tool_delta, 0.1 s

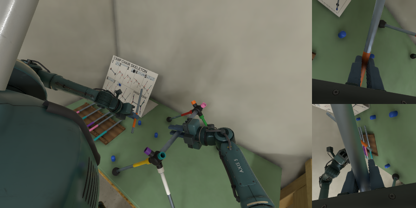R 108 462 422, -72 44 53, 35 90 -26, 18. L -66 540 569, 59 74 32, 80 -48 -36, 11. Base. Camera 677, 5 61 79, 100 -8 0

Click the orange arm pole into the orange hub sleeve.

R499508503500500500482 L531546521481525486489 B500500500
